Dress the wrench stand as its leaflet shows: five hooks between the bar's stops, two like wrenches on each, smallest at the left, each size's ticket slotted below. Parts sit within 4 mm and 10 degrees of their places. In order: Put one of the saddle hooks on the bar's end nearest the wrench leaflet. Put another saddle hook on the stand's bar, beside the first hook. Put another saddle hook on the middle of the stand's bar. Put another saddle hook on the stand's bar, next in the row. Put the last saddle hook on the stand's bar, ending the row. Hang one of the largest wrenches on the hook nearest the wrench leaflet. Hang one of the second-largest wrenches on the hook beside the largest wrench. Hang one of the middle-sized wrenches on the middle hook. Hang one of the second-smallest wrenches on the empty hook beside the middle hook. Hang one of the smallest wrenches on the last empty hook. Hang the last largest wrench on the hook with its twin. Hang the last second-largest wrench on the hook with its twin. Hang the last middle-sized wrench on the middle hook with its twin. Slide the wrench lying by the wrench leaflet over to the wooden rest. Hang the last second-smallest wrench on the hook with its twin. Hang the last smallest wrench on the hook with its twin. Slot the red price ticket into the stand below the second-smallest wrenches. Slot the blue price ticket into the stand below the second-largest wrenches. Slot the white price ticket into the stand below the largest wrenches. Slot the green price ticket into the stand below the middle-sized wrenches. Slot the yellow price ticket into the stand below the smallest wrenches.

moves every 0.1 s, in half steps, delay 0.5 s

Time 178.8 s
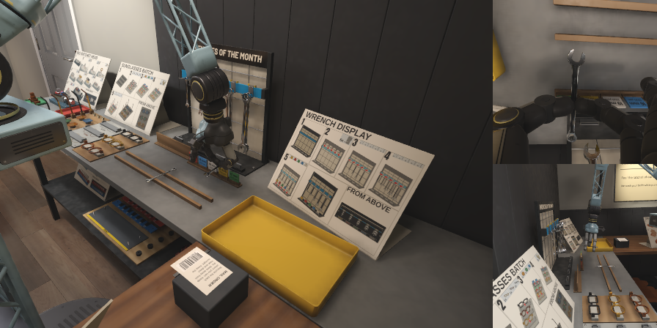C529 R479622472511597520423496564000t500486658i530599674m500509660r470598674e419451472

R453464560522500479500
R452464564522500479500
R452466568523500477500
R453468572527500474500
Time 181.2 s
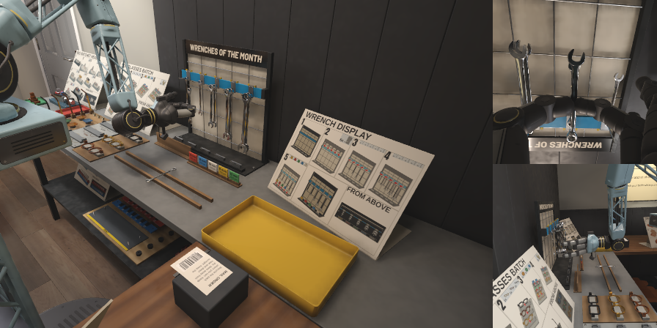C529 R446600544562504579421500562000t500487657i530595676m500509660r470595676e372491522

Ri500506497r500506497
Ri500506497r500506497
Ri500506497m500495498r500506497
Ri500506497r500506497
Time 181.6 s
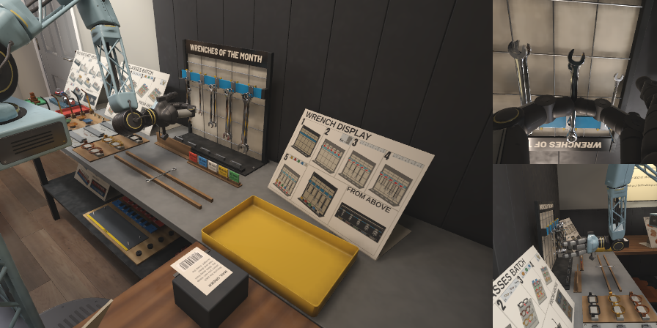C529 R446600544562503579421500562000t500487657i530596676m500509660r470596675e372491522

Ri500505497r500505497
Ri500505497r500505497
hold
hold
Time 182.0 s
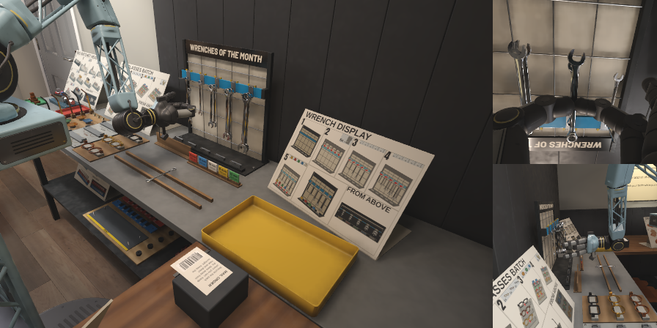C529 R446600544562503579421500562000t500487657i530604672m500509660r470604672e372491522

R500478500502500500500
R502460500
R502458500
R504472503
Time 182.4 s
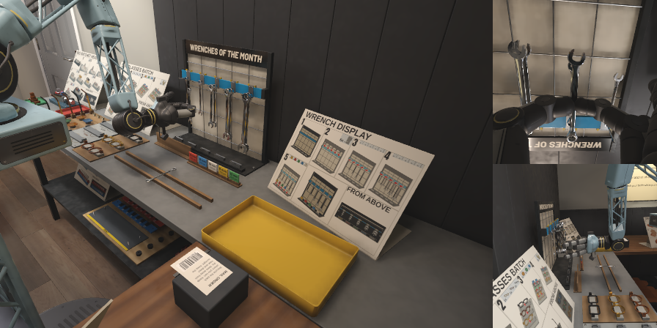C529 R446600544562503579421500562000t500487657i530610668m500509660r470610668e372491522

R514488516
R524500527
R528506533
R526508531
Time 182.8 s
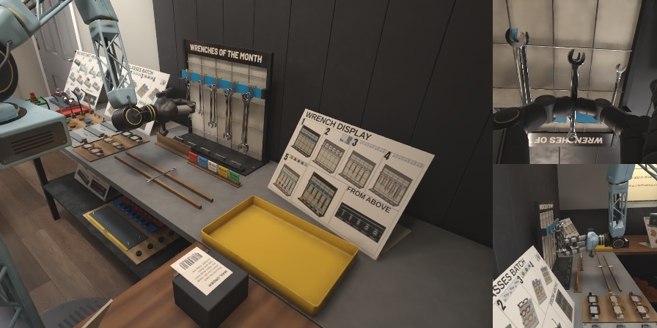C529 R446594544562503579421499562000t500487657i530610668m500509660r470610668e371485520

R515506520
R505506507500500500500
hold
R500502498
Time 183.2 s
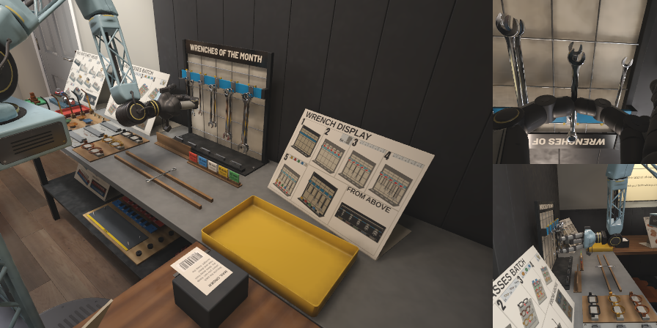C529 R450593549562503579421499562000t500487657i530610668m500509660r470610668e372484519

hold
hold
Rt500503498i500504497m500496498r500504497
Rt500501499i500501499m500499499r500501499
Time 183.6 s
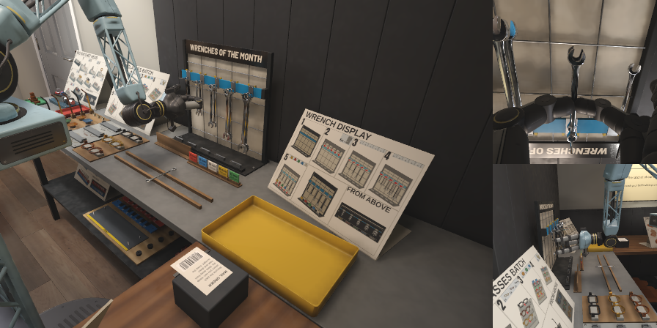C529 R452594552562502579421500562000t500487657i530610668m500509660r470610668e373486520

Rt500499500i500499501m500501500r500499501
hold
Rt500498500m500501500
Rt500498500i500501499m500503500r500501499
Rt500494500i500507494m500506500r500507494
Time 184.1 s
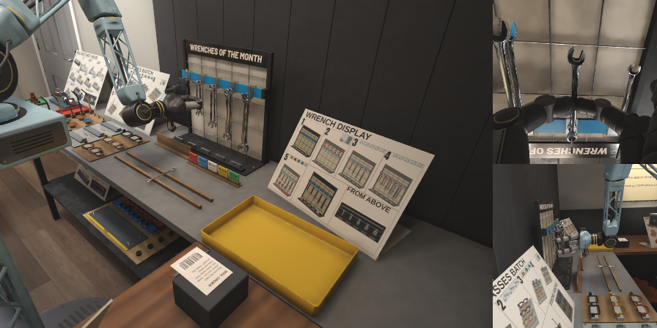C529 R452595552562502579421500562000t500487657i530612667m500509660r470612667e373486520

Rt500496500i500511492m500506500r500510492
Ri500510492r500510492
Ri500507495r500507494
Rr500505496
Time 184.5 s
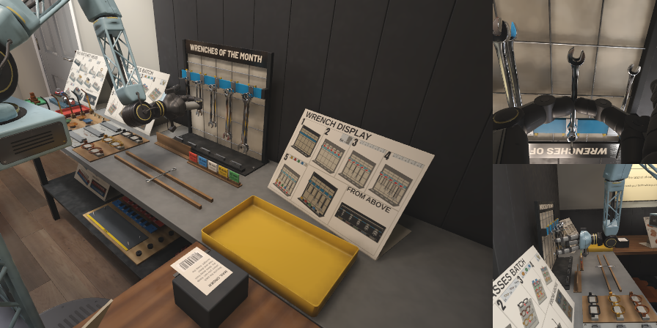C529 R452595552562502579421500562001t500486657i530611668m500510660r470611668e373486520

hold
R498498496i500504496
R483498480
R469500462i500504496
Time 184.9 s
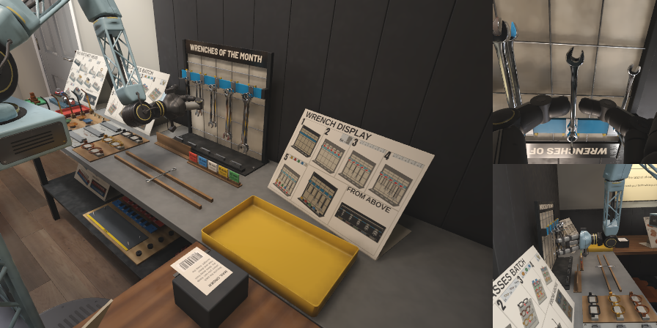C529 R452595552562502579421500562011t500482657i530621660m500516660r470621660e373486520

R463500448493500505500i500503497e493478491
R467500446483502512500
R478498450478502519500
R485498460472502522500i500503497
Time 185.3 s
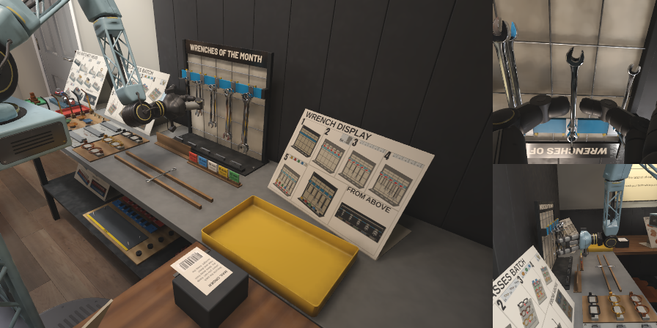C529 R452594551562502579421500562012t500481657i530622660m500516660r470625657e373485520

R490500465471502524500
R492498465471502526500
R492498465469502526500i500503497
R491500463469502524500
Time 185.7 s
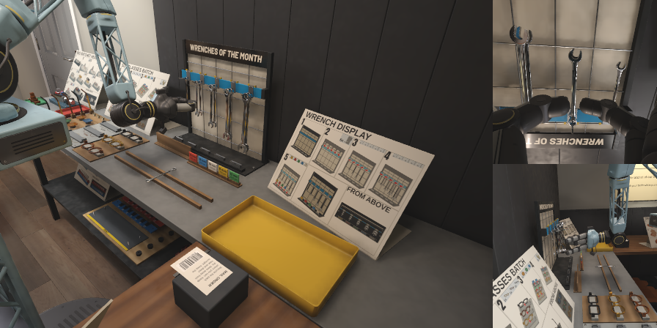C529 R444595541562512578422500562012t500481657i530620661m500516660r470625657e371477516

R489504461469502524500i500503497
R489510459469502526500i500507494
R488514455469502528500i500507494
R486518453471500526500i500507493
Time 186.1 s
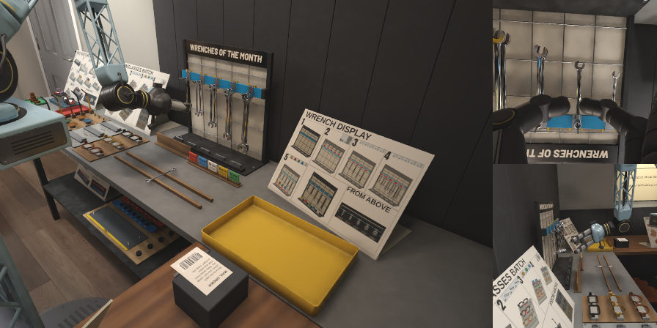C529 R442595533558537572423499563012t500481657i530619662m500516660r470625657e370458503

R486524449471500526500i500503497
R485530445471500528500
R485536441471500528500
R482540440471500528500
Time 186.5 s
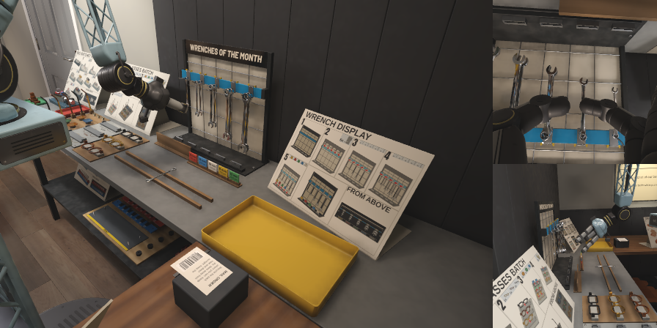C529 R439598524551561561423499564012t500481657i530620661m500516660r470625657e371444488

R481544442473500526500
R483544444475500525500
R483542446477500523500e570504477
R486538451480500521500e572506477
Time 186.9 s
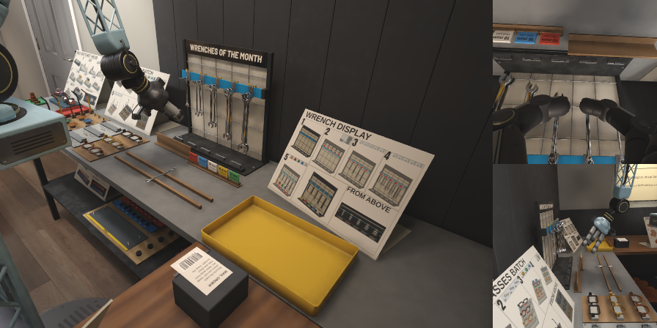C529 R436603513538580547423498564012t500481657i530625656m500516660r470625657e378437478

R487536457482498520500e575510473
R487534459482498520500e581512468
R489532461484500518500e582512464
R489530463486500516500e584516461
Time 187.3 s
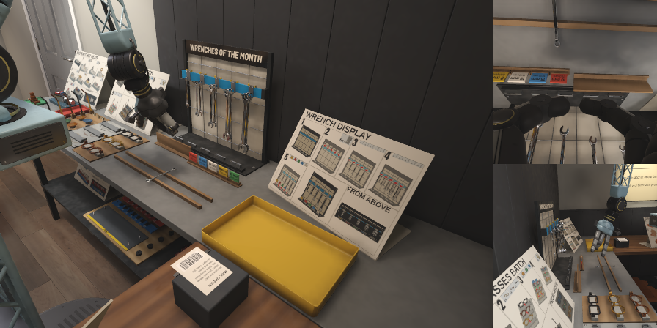C529 R431613500523592531424497565012t500481657i530625656m500516660r470625657e389437473

R488530465486500516500e587520457
R488530465486500516500e591524452
R490528465486500516500e590528449
R490524469488500514500e579528454
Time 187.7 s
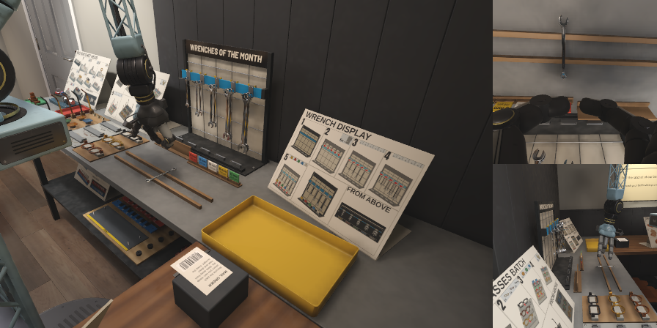C529 R428620491510598519424495564012t500481657i530625656m500516660r470625657e403439468

R489516479e556520465
Re528510482
hold
hold
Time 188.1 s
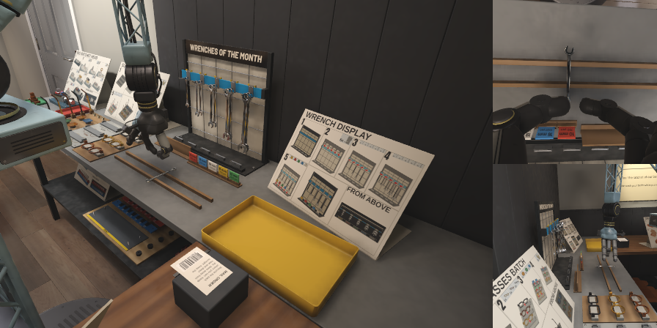C529 R426626483500600509424494565012t500481657i530625656m500516660r470625657e419443461

hold
hold
R507526507m500499500
R514550516t500501501
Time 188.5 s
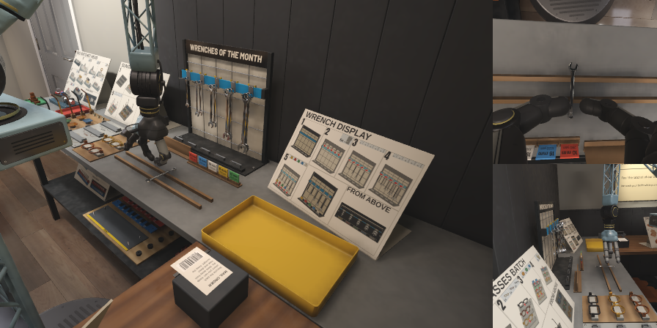C529 R424629480495600505424493565012t500481657i530625656m500516660r470625657e426446456

R516562518
R514556512t500501500
R507546505500500500500
R502536502
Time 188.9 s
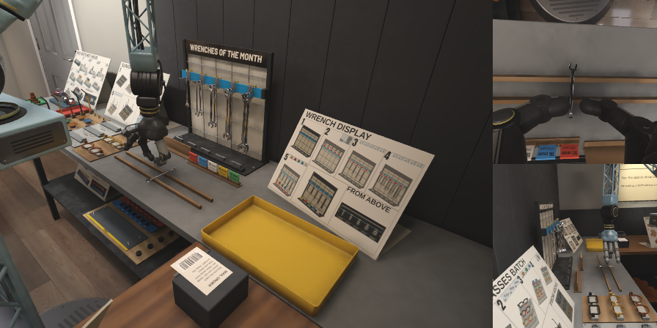C529 R424629480495600505424493565012t500481657i530625656m500516660r470625657e427447458

R502520502
R500506500
hold
hold
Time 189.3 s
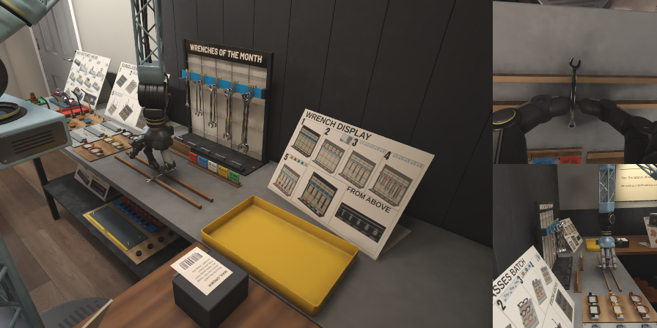C529 R427641483495600505425493565010t500482658i530625656m500516660r470625657e430458470

Rt500501500m500498500
Rt500505500m500495500
Rm500495500
Rt500504500m500495500
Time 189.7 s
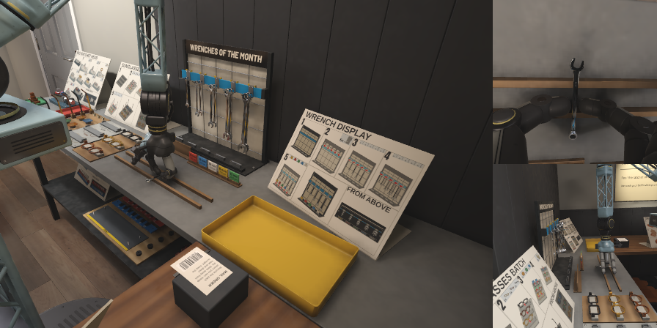C529 R427645483494600505425493565010t500482658i530625656m500516660r470625657e429461474

Rt500504500m500495500
Rt500499500i500499501m500498499
Rt500501498i500496503m500496497r500497503
Ri500493506m500495496r500493506
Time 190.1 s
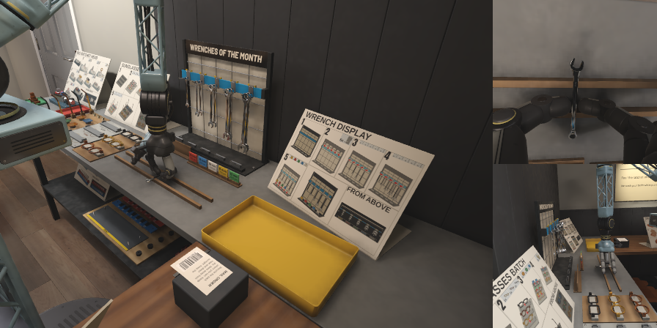C529 R427645483494600505425493565005t500485658i530625656m500513660r470625657e429461474

Rt500503498i500493506r500493506
Ri500493506m500496499r500493506
Ri500492506r500493505
Ri500493505
R500496500r500498502
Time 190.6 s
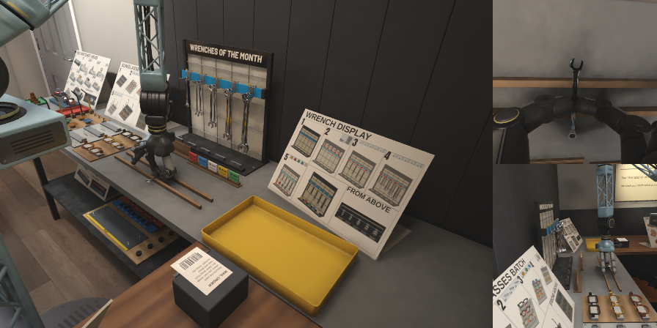C529 R427645483495600505425493565000t500486657i530622659m500509659r470623658e429460474

R500476500i500496502r500496502
R500452502
R498432514505500495500t500504499i500495503m500495498r500496502
R497426529511500489500t500504498i500494504m500495497r500493504
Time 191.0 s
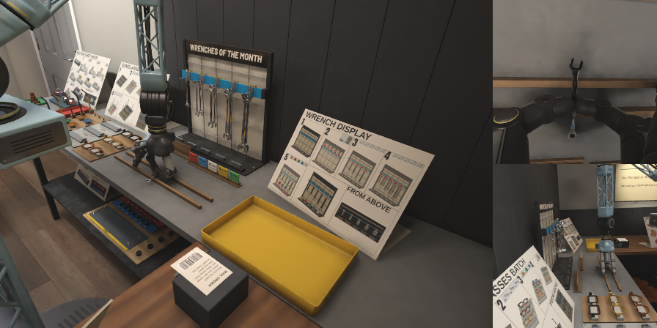C529 R427645483495600505425493565000t500487657i530613666m500509659r470614666e429460474

R493442539512500486500t500505498i500492504m500494497r500492505e413446511
R495462541512502486500i500493504m500493496r500492505
R501472538515502488500i500493503r500492504
R499472540514500486500e429482531
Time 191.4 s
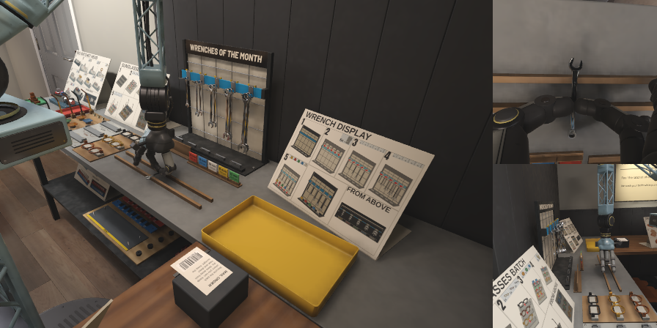C529 R428638483495600505425493565000t500487657i530608669m500508660r470609669e427452466

R494466547516500484500e423480528
R494462553518500482500i500498501r500498501e417480526
R495458561521500477500e420482522
R494452569523500475500e425482515
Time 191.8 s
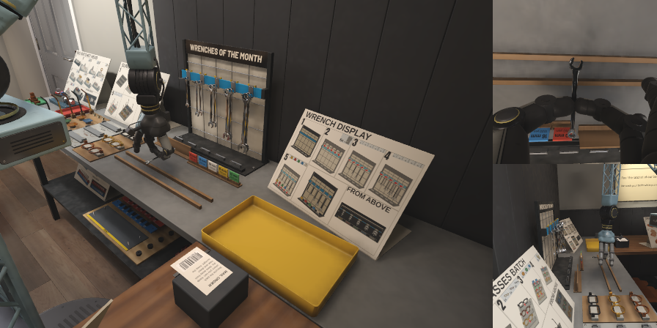C529 R427627491504599514424494565000t500487658i530600674m500509660r470601674e410444470

R495448573527500472500e429486513
R495450575529500472500e428494521
R495456573529500472500e427504531
R494462569529500472500e434514540
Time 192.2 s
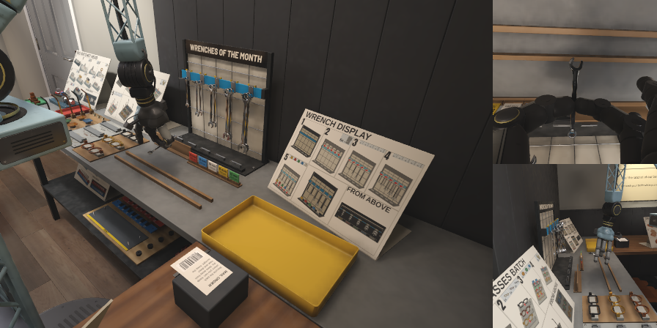C529 R427620502516595526424495565000t500487658i530596676m500509660r470596676e395440474

R496468565529502472500e443524547
R497474561529502472500e453536556
R497480559529500472500e454548566
R499488555531500472500e451562577
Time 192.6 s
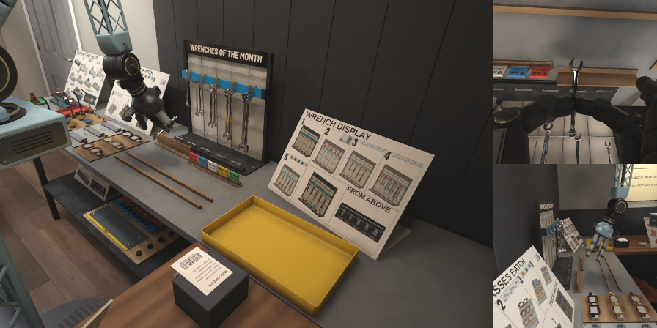C529 R426609518533584543423497564000t500487658i530595676m500509660r470595676e381438478

R498494551531500472500
R500500546531500472500
R499504544531500474500
R501508544533500474500
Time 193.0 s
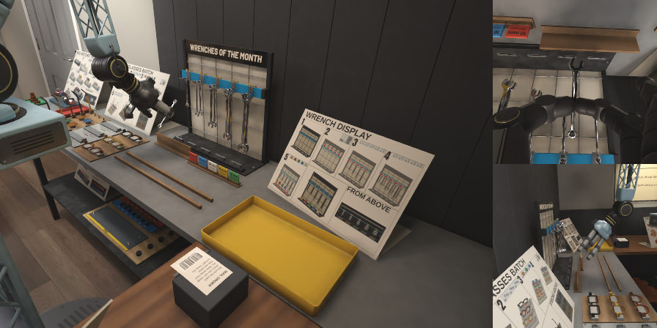C529 R426602532548567557424499565000t500488658i530595676m500509660r470595676e370444488

R501508542533500474500
R501508542531500474500
R503508542529500476500
R509508543524500481500
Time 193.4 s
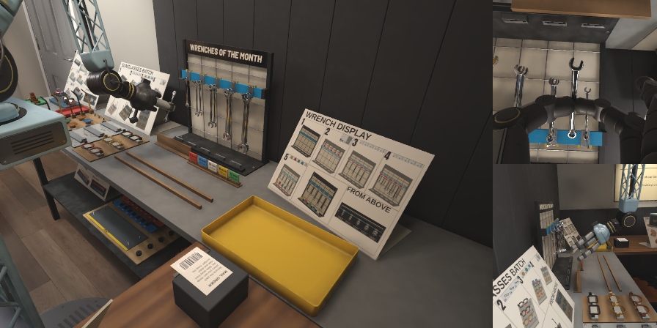C529 R427600542558543569424500565000t500488658i530595676m500508660r470595676e363459504

R515506540516498486500
R513504523509498493500
R505502505504500498500
hold
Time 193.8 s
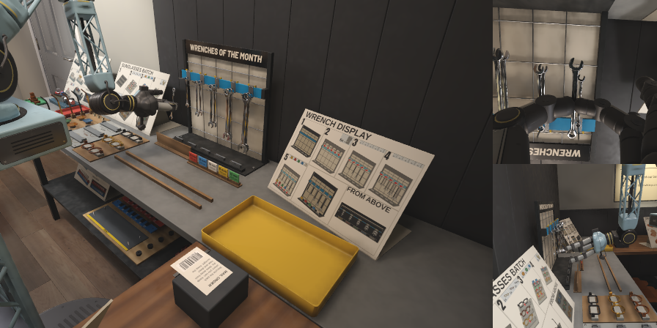C529 R427600551564517575424500565000t500488658i530595676m500508660r470595676e359479517

hold
R502474498
R502450498502500498500
R502448500
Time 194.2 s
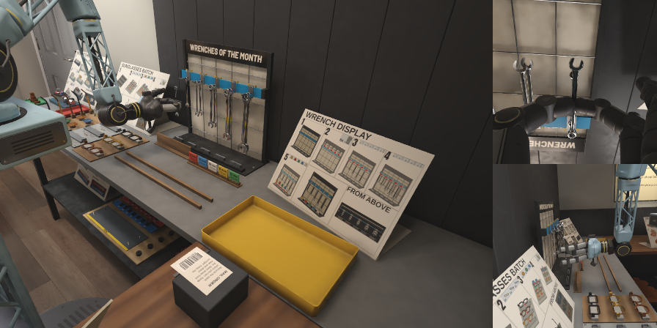C529 R430600558565504576424500565000t500488658i530595676m500508660r470595676e359486521

R505466505
R512484517
R521496526
R526506531
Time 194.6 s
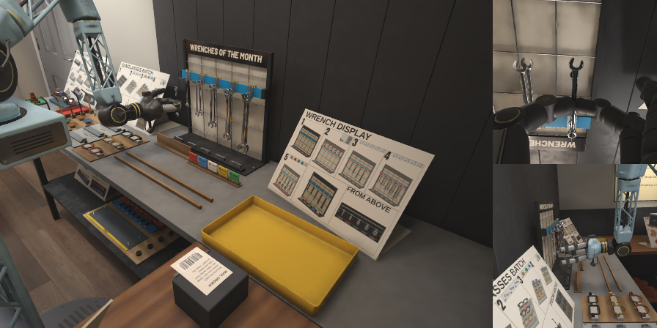C529 R430597558565503576424500565000t500488658i530595676m500508660r470595676e358482519

R526508533
R519508520
hold
hold
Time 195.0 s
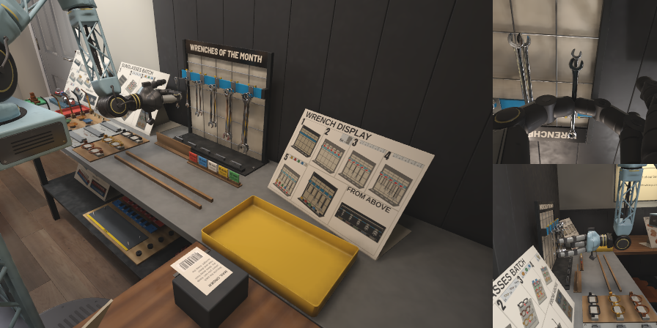C529 R431591560565502576424500565000t500488658i530595676m500508660r470595676e358478517

R498500498
hold
R500500500
hold
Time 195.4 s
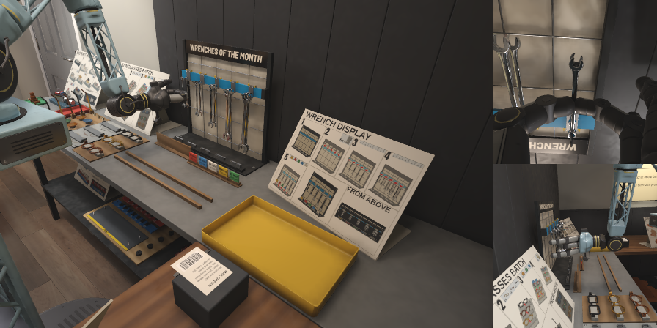C529 R436592565565502576424500565000t500488658i530595676m500508660r470595676e360480518

Rt500503498m500496498
Rt500501500m500499500
Rt500499500m500501500
hold
Rt500498500i500504498m500503500r500504498
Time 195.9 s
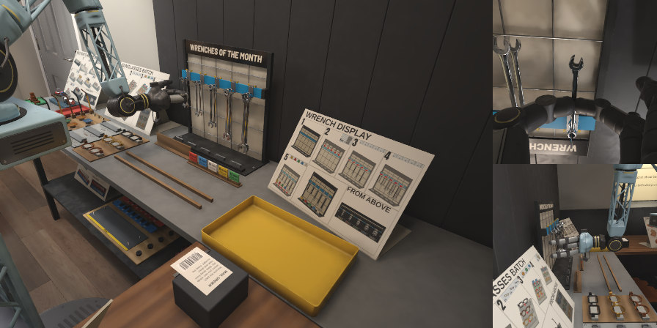C529 R436592565565502576424500565000t500488658i530595676m500508660r470595676e360480518

Rt500495500i500515492m500506500r500516491
Rt500492500i500520489m500509500r500517491
Rt500494500i500519488r500516490
Ri500514490r500514489
Ri500510492r500511491
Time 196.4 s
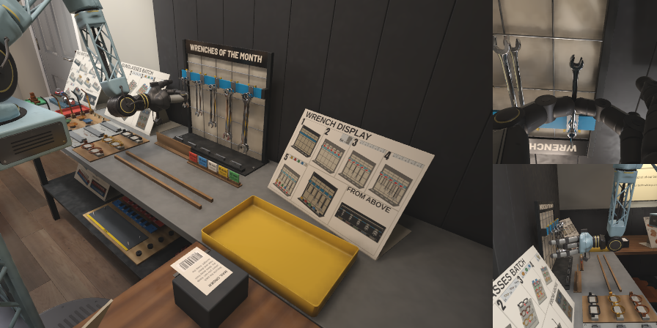C529 R436592565565502576424500565000t500487658i530595676m500509660r470595676e360480518

Rr500508493
Ri500503497
R495500495r500502498e506498499
R483500480i500501499
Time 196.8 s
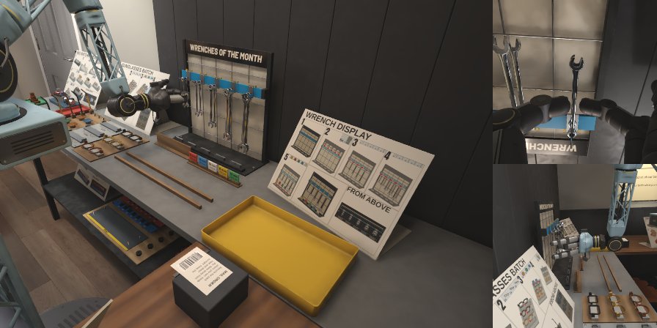C529 R436592565565502576424500565014t500480658i530616664m500518660r470614666e360480518

R471498463
R460500451
R455500447
R462502450
